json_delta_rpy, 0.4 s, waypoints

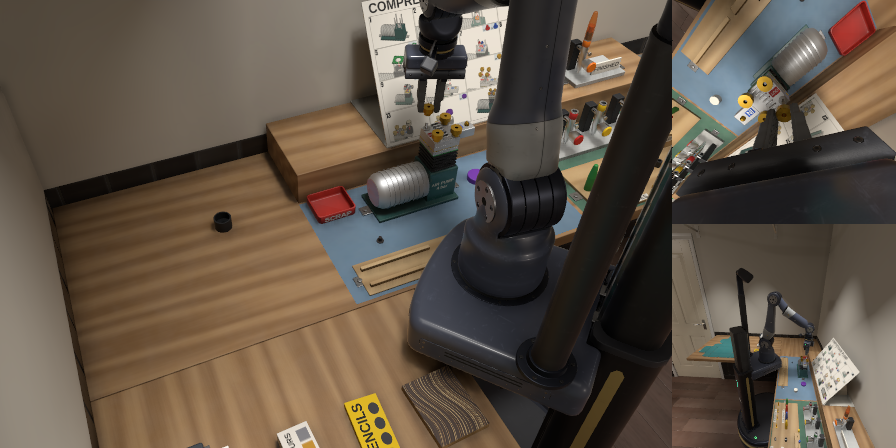R 300 -250 218, 1 0 -100, 88 47 1, 20. Base. Camera -30 794 964, 32 -63 -71, -89 -46 1

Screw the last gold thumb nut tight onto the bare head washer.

{"arm": {"position": {"x": -1.0, "y": -2.3, "z": -8.7}, "rotation": {"roll": -0.1, "pitch": 0.3, "yaw": 0.4}, "grip": 0.00}, "base": {"forward": 0.0, "left": 0.1, "turn_left": 0.0}}
